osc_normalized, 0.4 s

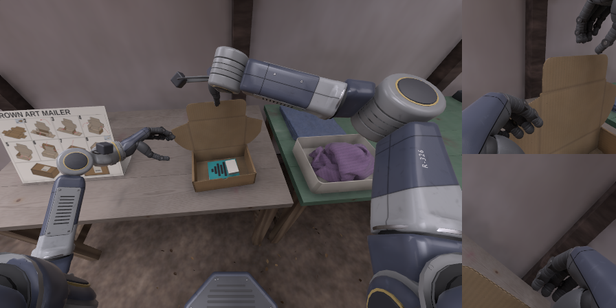R 621 52 342, 37 6 -93, 91 16 37, 36, tips 15 22 124, 21 72 125, 4 72 125, -12 73 122, -28 75 109. L 508 216 217, 19 -72 -67, -93 8 -35, 64, tips 16 -8 124, 21 -86 125, 4 -86 126, -12 -87 121, -28 -89 109. Base. Head 0 48. Camera 112 1 625, 67 0 -74, 0 -100 0

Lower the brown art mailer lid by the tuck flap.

[0.003, 0.001, -0.001, 0.000, 0.000, 0.000, 0.26, 0.000, 0.000, 0.000, 0.000, 0.000, 0.000, 0.000, 0.000, 0.000, 0.000, 0.000, 0.000, 0.000, 0.000, 0.000, 0.446, 0.266, -0.063, -0.456, 0.158, 0.609, -0.33, 0.000, 0.000, 0.000, 0.000, 0.000, 0.000, 0.000, 0.000, 0.000, 0.000, 0.000, 0.000, 0.000, 0.000, 0.000, 0.000, 0.000, 0.000, 0.000, 0.000]
